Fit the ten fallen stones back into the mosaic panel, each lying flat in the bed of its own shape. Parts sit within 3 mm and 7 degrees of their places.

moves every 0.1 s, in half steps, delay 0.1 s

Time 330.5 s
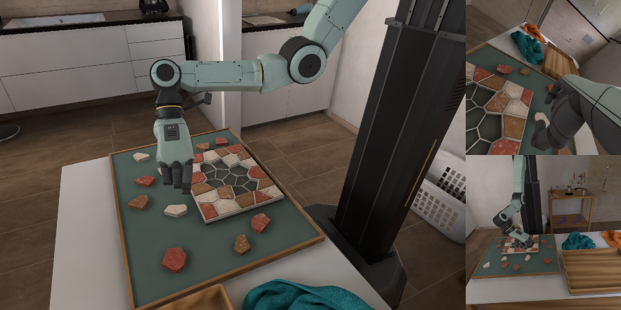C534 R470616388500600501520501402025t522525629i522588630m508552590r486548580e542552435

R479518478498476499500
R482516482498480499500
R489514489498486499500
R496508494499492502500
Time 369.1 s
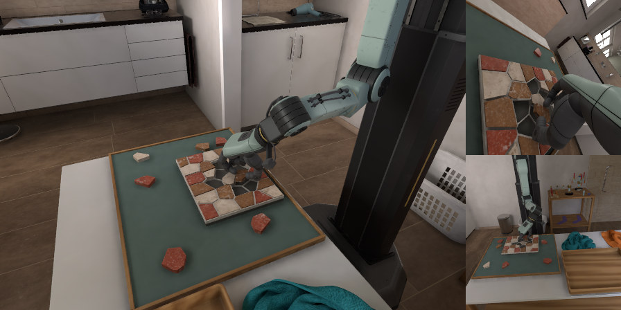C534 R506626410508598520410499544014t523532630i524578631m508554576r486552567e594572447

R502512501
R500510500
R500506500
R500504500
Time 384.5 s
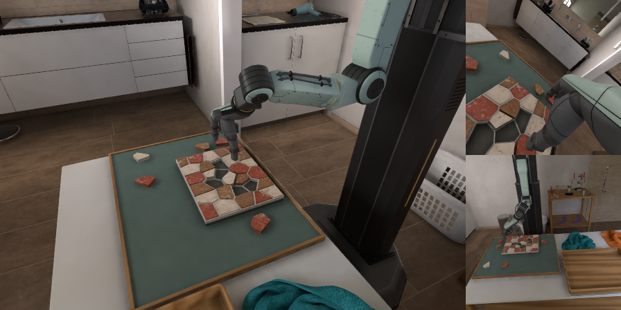C534 R493615434500600501446499584065t520500649i520616650m508553589r486549579e591572445

R461502547499442502500t500510500i500490500
R462506545499446502500t500511500i500490500
R465508544499450502500t500510500i500490500
R466512540501452503500t500503500i500490500
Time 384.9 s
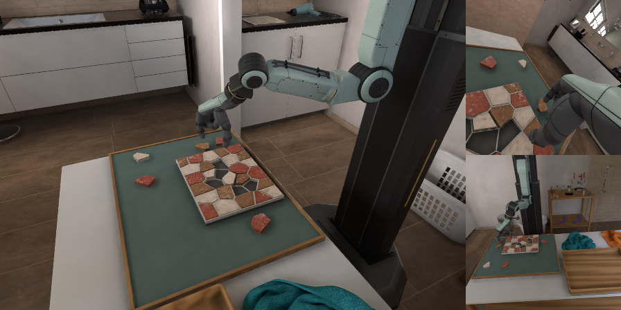C534 R484616444500600500416500554045t520513649i520602650m508553589r486549579e596572447

R467514538501454503500t500502500i500495500
R470516537499456502500t500498500i500499500
R473522534499460502500t500505499i500496499m500500499r500500499
R478524528501468503500t500501500i500498500m500499500r500500501
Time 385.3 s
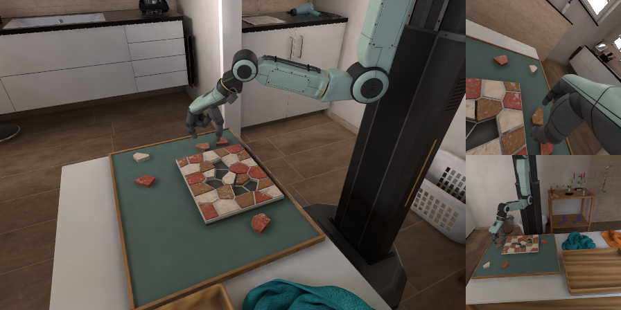C534 R477619453500600500402500521037t520518649i520594650m508553589r486549579e593572446

R487520516499482502500t500503500i500497500r500500501
R495514507499492502500t500500501i500501500m500500501
hold
hold
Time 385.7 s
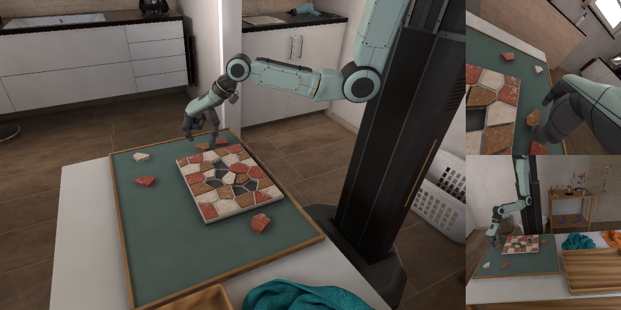C534 R474623457499600500400499504032t520520649i520592650m508552589r486549580e589572447

hold
hold
hold
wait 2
R501510498
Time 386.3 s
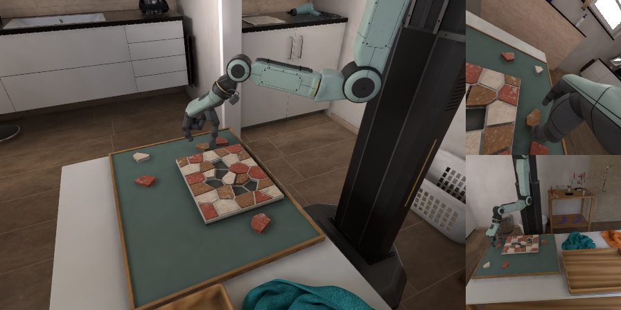C534 R474623457499600500400499504033t520520649i520593650m508552590r486549580e590572447

R501518498501502498500
R501522498
R501522498
R500516500
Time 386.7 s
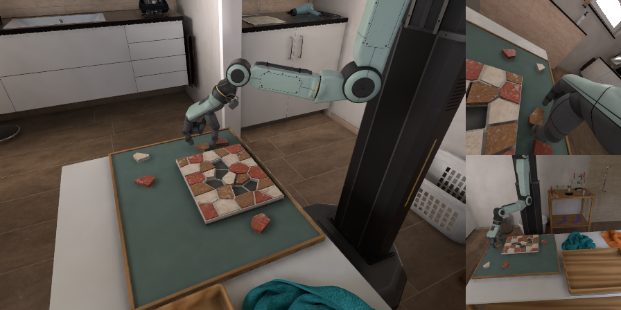C534 R474627457500600500400500505033t520520649i520593650m508552590r486549580e590572447

R500510500
hold
hold
Rt500500499
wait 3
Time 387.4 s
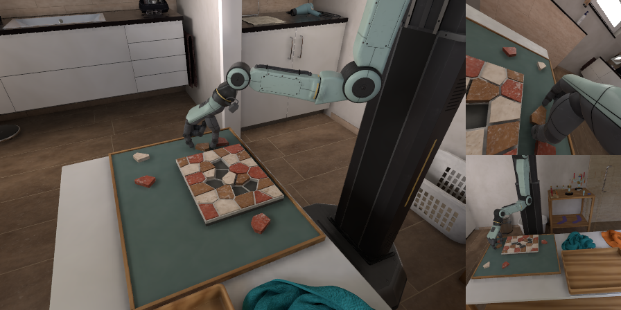C534 R474629457500600500400500505033t520520648i520593650m508552590r486549580e590572447

Rt500503500i500497500
Rt500504500i500496500
Rt500504500i500496500
Rt500503500i500496500
Rt500503500i500496500
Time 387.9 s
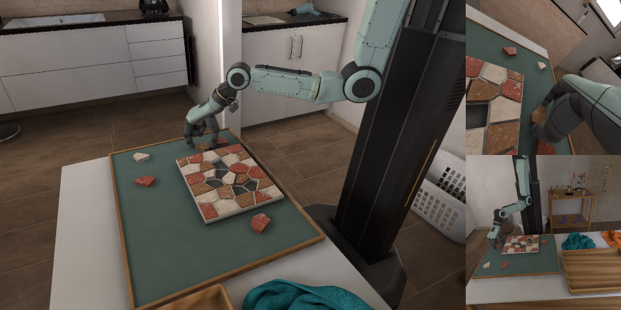C534 R474629457500600500400500505028t520524648i520589650m508552590r486549580e590572447

Rt500503500i500496500
Rt500501500i500499500
Rt500506499i500494499m500500497r500500498
Rt500512498i501488498m500499496r500500496
Rt501514497i502486497m500500496
R500492500t501515497i502485497m500500496r500500496
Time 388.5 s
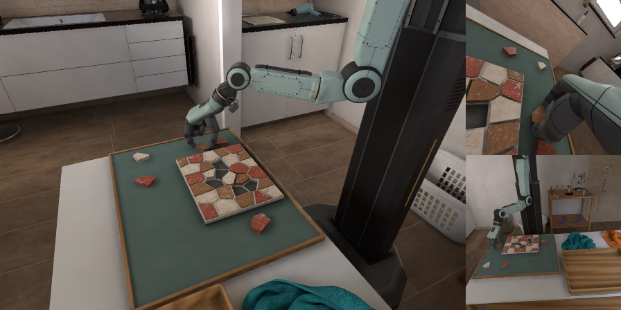C534 R474629457500600500400500505024t519526648i520586650m508552587r486549578e590572447

R500478500t501515497m500500496r500500497
R505468489500490500500m500500496r500500497
R512466470500470500500m500500496r500501497
R519472454500452500500
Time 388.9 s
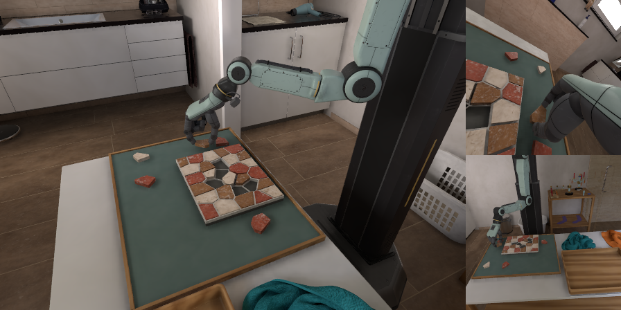C534 R474625456499600500400499502023t519526648i520585650m508552582r486549574e590572447

R524480441498440499500m500500496r500501497
R527488433498434499500
R528492432498432499500m500501497r500501497
R528494432498430499500
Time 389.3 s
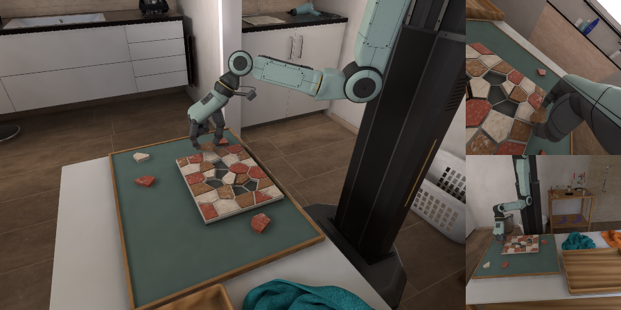C534 R480620441499600500411499454023t519526648i520585650m508552577r486550570e590572447

R528498432498430499500
R528502432498430499500
R528504432499432497500
R525506439499440497500
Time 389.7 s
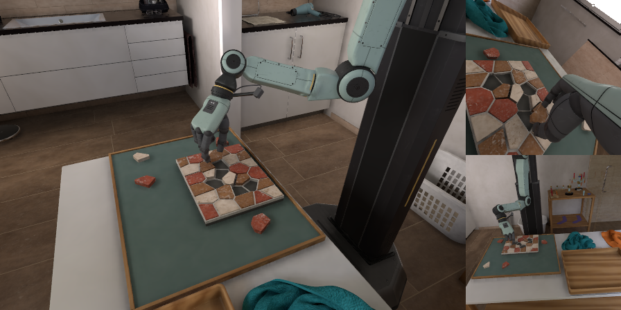C534 R486620428499600500441499419024t519526648i520585650m508553576r486551568e585572447

R520510452496450498500
R514510467496466498500
R508510482499480497500
R504508491
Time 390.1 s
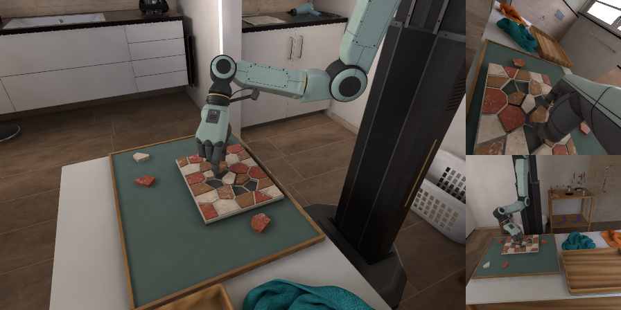C534 R490622417500600499477499403024t519526648i520585650m508553576r486551568e579571447

hold
hold
hold
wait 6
R502506501499498502500
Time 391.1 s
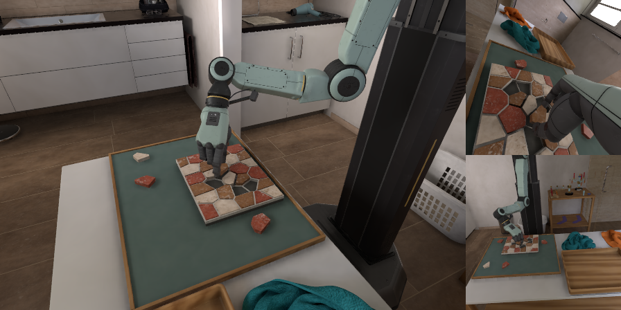C534 R491622416500600499479499402024t519526648i520585650m508553576r486551568e578571447

R504512502
R503514503
R501514503
R500512500
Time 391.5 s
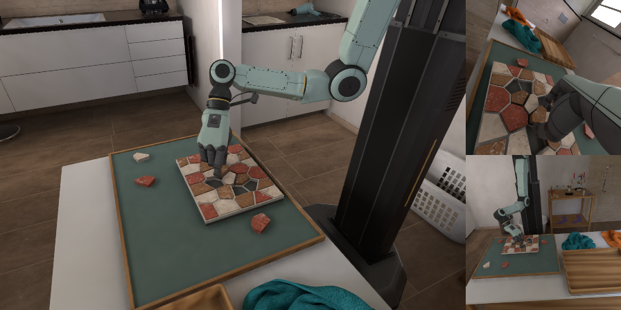C534 R491625417500600499480499402024t519526648i520585650m508553576r486551568e578571447

R500508500
hold
R500500500
hold
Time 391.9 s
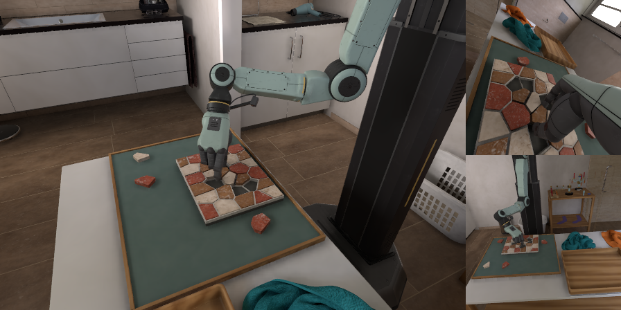C534 R491627417500600499479499402024t519526648i520585650m508553576r486551568e578571447

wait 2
Rt501508499i501493499
Rt501500500i500499500
Rt500499500i500501500
hold
Rt499500500i500501500
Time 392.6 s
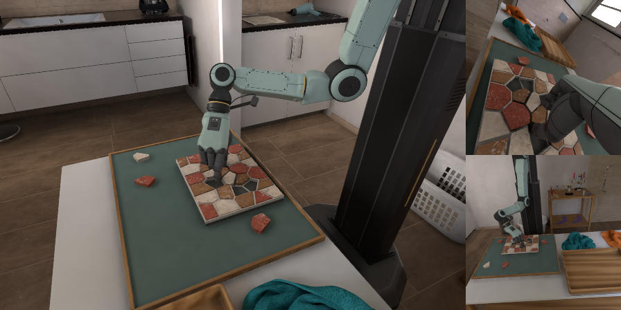C534 R491627417500600499480499402027t520524648i520587650m508553576r486551568e578571447

Rt500499500i500501500
Rt500498500i500502500
Ri500501500
Ri500501500m500499504r500499503
Ri500501500m500500507r500499506
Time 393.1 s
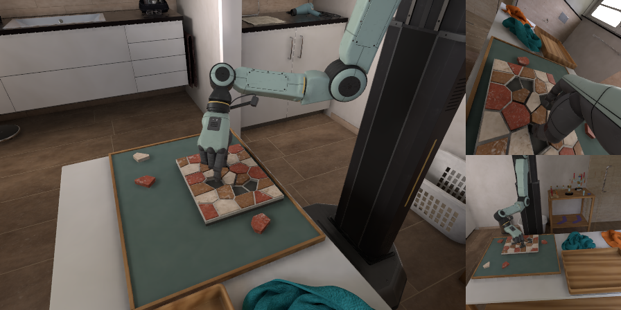C534 R491626417500600499480499402029t519523648i520589650m508553576r486551568e578571447

Rm500500507r500498508
Rm500500507r500499507
Rm500500506r500499505
Rm500500505
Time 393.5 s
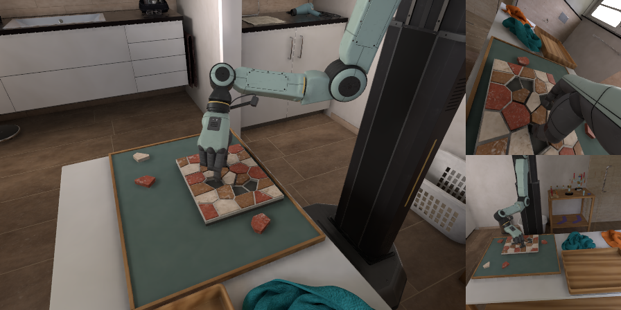C534 R491626417500600499480499402030t519523648i519590650m508552586r487549577e578571447

hold
R501492498t500497500i500502500r500500501
R502480496500502500500
R509472482500510500500
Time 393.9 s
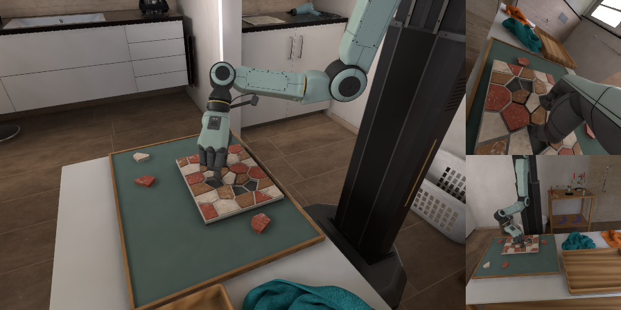C534 R491625416499600499479499402032t519521648i520591650m508553589r487548579e578571447

R524468458500522500500
R535472436500532500500
R542482424500540500500
R545490421500544500500
